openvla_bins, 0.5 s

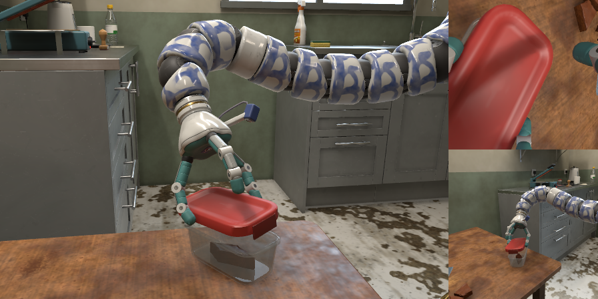R 5 77 631, 35 86 -36, -68 -3 -73, 113, tips 0 -69 146, 51 30 147, -56 34 146. Camera 366, 1 -96 -27

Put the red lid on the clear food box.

129 129 127 128 128 128 165 128 132 128 123 124 128 133 123 129
